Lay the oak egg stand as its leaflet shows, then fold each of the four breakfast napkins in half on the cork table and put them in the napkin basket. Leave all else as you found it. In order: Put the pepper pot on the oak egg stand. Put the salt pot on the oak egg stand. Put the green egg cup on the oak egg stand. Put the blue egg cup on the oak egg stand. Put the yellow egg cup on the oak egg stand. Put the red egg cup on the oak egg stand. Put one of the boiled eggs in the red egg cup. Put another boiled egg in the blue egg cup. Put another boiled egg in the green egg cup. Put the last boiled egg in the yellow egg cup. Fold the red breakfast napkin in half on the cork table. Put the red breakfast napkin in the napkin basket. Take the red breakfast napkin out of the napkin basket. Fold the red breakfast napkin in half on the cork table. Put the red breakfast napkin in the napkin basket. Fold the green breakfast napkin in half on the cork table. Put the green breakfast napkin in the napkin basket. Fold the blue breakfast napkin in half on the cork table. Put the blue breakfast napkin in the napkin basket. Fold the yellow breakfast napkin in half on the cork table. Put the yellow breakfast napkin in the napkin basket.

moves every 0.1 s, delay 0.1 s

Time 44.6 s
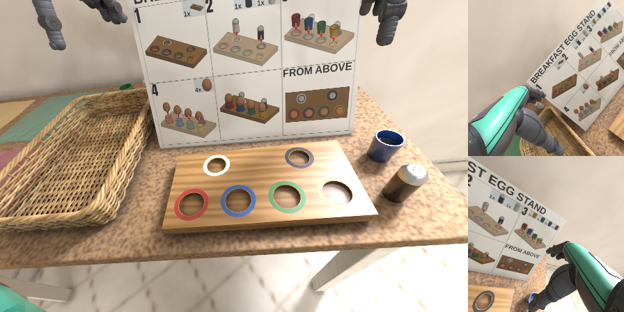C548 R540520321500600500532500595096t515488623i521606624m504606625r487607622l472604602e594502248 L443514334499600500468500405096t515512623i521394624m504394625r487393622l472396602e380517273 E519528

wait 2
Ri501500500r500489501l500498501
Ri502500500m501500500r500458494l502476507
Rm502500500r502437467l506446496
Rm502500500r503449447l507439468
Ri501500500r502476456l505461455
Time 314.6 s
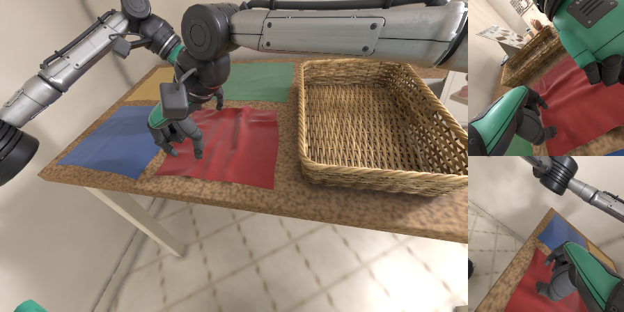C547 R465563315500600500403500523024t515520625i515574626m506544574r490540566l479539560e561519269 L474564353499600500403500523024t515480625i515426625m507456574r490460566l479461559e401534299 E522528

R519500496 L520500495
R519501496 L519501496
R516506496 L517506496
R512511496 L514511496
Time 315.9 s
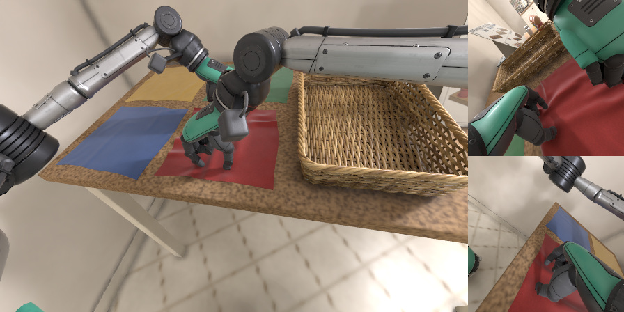C547 R477570313499600500403499523025t515519625i515574626m506544574r490540566l479539560e572523266 L487571351500600500403500523025t515481625i515426625m507456574r490460566l479461559e405537302 E522528

Rt500506500i500493500 Li500506500
Rt500505500i501492500 Lt500493500i500507500
Rt500505500i501491499 Lt500493499i500507499
Rt500505500i501490499 Lt501492499i501508499
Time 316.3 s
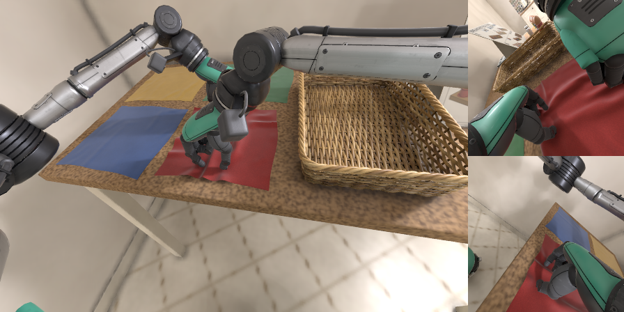C547 R476570313499600500403499523017t515525625i514572626m507544574r490540566l479539560e572523266 L487571351500600500403500523021t514479625i515429626m507457574r490460566l479461559e406537302 E522528

Rt500505500i501489499 Lt501493499i501508499
Rt500505500
Rt500505500i502489499 Li500504500
Rt500505500i502488499 Lt500494499i500504500
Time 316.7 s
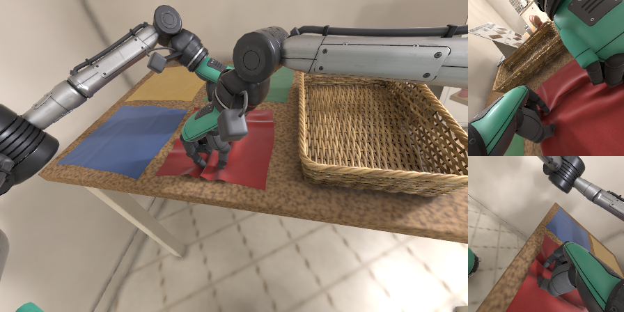C547 R476570313499600500403499523010t515531625i514568627m507544574r490540566l479539560e572523266 L486571351500600500403500523014t515476625i516437625m507457574r490460566l479461559e406537302 E522528

Rt500505500i502488499 Lt500493499
Rt500505500i502487499 Li500505500
Rt500505500i502486498 Lt500495500
Rt500505500i502485497 Lt500496500i500504500
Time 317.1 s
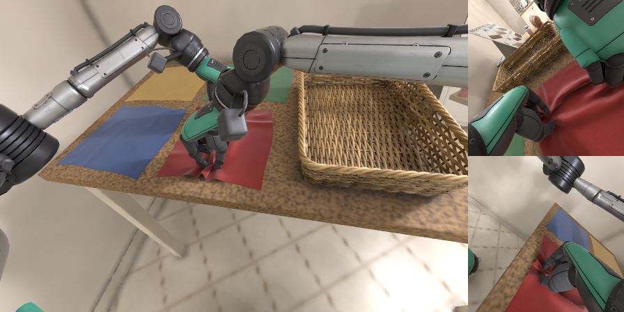C547 R476570313499600500403499523002t515537625i515564628m506544574r490540566l479539560e572523266 L487571351500600500403500523007t515470624i516440625m507457574r490460566l479461559e406537302 E522528

Rt500506500i501490498 Lt500496500i501505500
Rt500507500 Lt500496500i501506500
Rt500506499 Lt500496500i501506499
Rt500504498i501496499 Lt500496500i501508498
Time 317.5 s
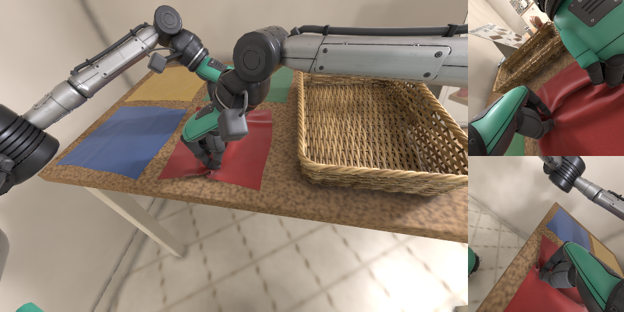C547 R477570313500600500403499523000t515541626i516552626m506544574r490540566l479539560e572523266 L487571351500600500403500523001t515466624i516444626m507457574r490460566l479461559e405537302 E522528

Rt501510496i502489496m500500499r500500499l500500499 Lt500496500i501508498
R500503501t501514495i503485494m500500497r500500497l500500497 Lt500496500
Rt501515495i502485494l501500497 Lt500496500i501507498
Rm500500497r500500497 Lt500496500
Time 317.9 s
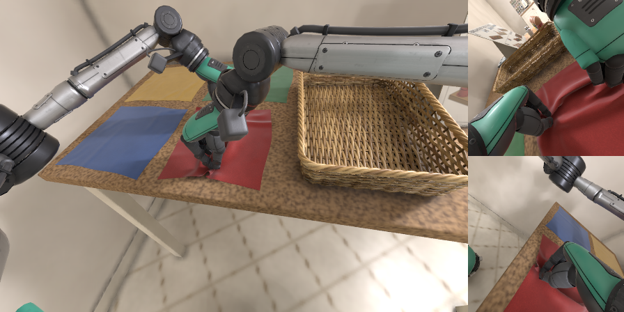C547 R477570313500600500403500523000t515542625i517551626m506544573r490540565l479539559e572523266 L487571351500600500403500523000t515462624i516446626m507457574r490460566l479461559e405537302 E522528

Rm500500497r500500497l501501498 Lt500495500
Rm500500497l500500498 Lt500495500
Rm500500497r500500497l500500498 Lt501494500
Rm500500497r500500497l500500498 Lt501496499i501503499
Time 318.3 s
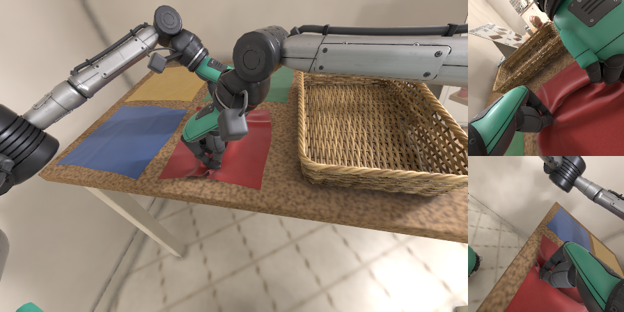C547 R477570313500600500403500523000t515541625i517551625m506544569r490540562l479540556e572523266 L487571351500600500403500523000t515459625i517448626m507457574r490460566l479461559e405537302 E522528

Rm500500497l500501498 Lt501493497i501508497m500500499r500500499l500500499
Rm500500497r500501497l500501498 Lt501487495i502515495m500500497r500500497l501500497
Rm500500497l500501498 Lt502485495i503515494
R500503501m500501498 Lm500500497r500500497
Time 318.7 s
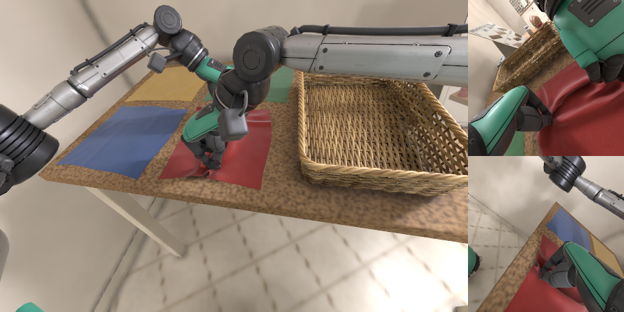C547 R477570313500600500403500523000t515541625i517551625m507544565r490540558l479540553e572523266 L486571351500600500403500523000t515458625i517448626m507456573r490460565l479461558e405537302 E522528

Rr499501499l500501499 Lm500500497r500500497l501500498
Rm500501499l500501499 Lm500500497l501500498
Rr499501499 Lm500500497r500500497l500500498
Rr500502499 Lm500500497r500500497l500500498
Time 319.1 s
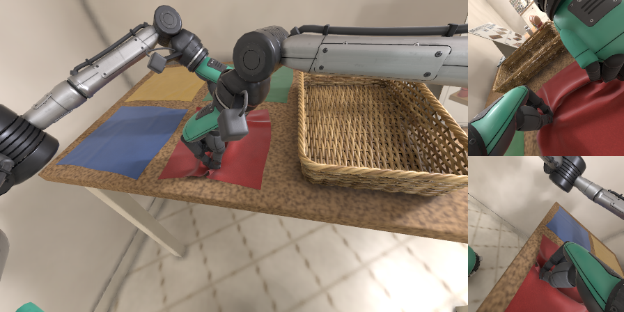C547 R477570313500600500403500523000t515541625i517551625m507545563r490542556l478542551e572523266 L486571351500600500403500523000t515457625i521449626m507456569r490460561l479461555e405537302 E522528

Lm500500497l500500498
Lm500500497r500499497l500499498
Lm500500497
Lm500499498l500499499
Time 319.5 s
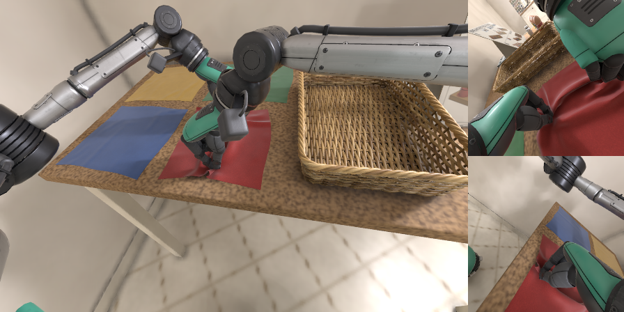C547 R477570313500600500403500523000t515541625i517551625m507545562r490543556l478542551e572523266 L486571351500600500403500523000t515457625i521449626m507456565r490460558l479461553e405537302 E522528

Lm500499498r500499499l500499499
Lm500499499
Lr499499499l500499499
Lr499499499
R500504501 Lr499498499
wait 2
R500502501 L500502500
R500500501 L500500500
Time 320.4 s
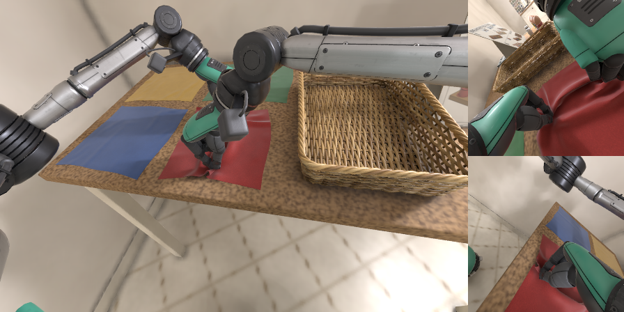C547 R477570313500600500403500523000t515542625i517551625m507545562r490543556l478542551e572523266 L486571351500600500403500523000t515457625i521449626m507455563r490457556l478458551e405537302 E522528

R500497501 L500497500
R500494501e498494500 L500493500
R500490500t502515495 L500490500
R499489499 L500489499
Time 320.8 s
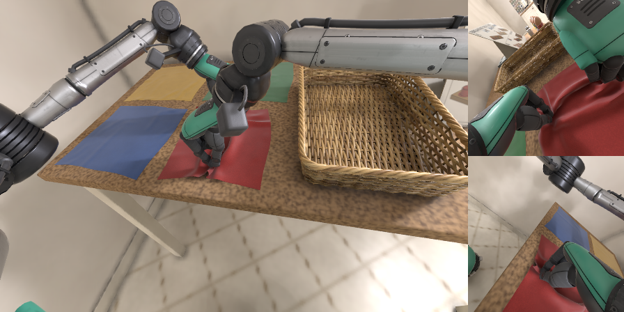C547 R477568313500600500403500523000t514542625i517551626m507545562r490543556l478542551e572522265 L486569351500600500403500523000t514456625i521450626m507455563r490457556l478458551e405537302 E522528

R500491499 L500491499
R500493500 L500493500
R500494500 L500494500t502492497i497508497
R500496500t501509497i501492498m500500502r500499502l501499501 L500495500m500500502r500501501l501500501
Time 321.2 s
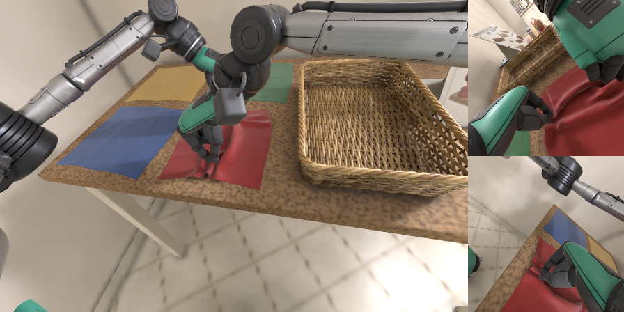C547 R477565313500600500403500523000t514542625i517551626m507545562r490543556l478542551e572520265 L486565351500600500403500523000t514456625i521450626m507455563r490457556l478458551e406536302 E522528

R500498500m500499503r500499503l501499502 Li498508497r500501502l501501502
R500499500m500499504r500499503l501499503 Lt502497499i499503499m500501504r500501503l501501503
Rt501507498i501493498m500499502r500500501l500500501 Lt502497499m500501505r500501504l500501504
Rt501504498i501496499m500500502r500499502l500500502 Lm500501505r500501505l500501504
